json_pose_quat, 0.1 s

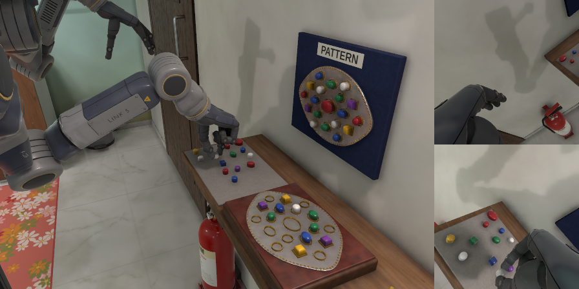R 454 9 54, 0 0 -100, 94 34 0, 2, tips 15 35 125, 16 59 126, 7 44 68, -10 40 61, -21 40 55. L 334 341 232, 0 0 -100, -100 0 0, 96, tips 15 12 123, 21 -106 124, 4 -106 125, -13 -107 122, -28 -104 102. Base. Camera 227 -611 424, 31 83 -47, 93 -37 -4
{"right": {"position": [0.454, 0.009, 0.054], "rotation": [0.000, 0.573, 0.820, 0.000], "gripper": 0.002, "thumb": [0.015, 0.035, 0.125], "index": [0.016, 0.059, 0.126], "middle": [0.007, 0.044, 0.068], "ring": [-0.010, 0.040, 0.061], "little": [-0.021, 0.040, 0.055]}, "left": {"position": [0.334, 0.341, 0.232], "rotation": [0.000, -0.707, 0.707, 0.002], "gripper": 0.096, "thumb": [0.015, 0.012, 0.123], "index": [0.021, -0.106, 0.124], "middle": [0.004, -0.106, 0.125], "ring": [-0.013, -0.107, 0.122], "little": [-0.028, -0.104, 0.102]}, "base": [0.000, 0.000, 0.000]}

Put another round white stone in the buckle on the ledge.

{"right": {"position": [0.456, -0.038, 0.065], "rotation": [-0.001, 0.573, 0.820, -0.001], "gripper": 0.001, "thumb": [0.016, 0.043, 0.123], "index": [0.017, 0.051, 0.124], "middle": [0.007, 0.044, 0.065], "ring": [-0.010, 0.041, 0.058], "little": [-0.020, 0.041, 0.053]}}
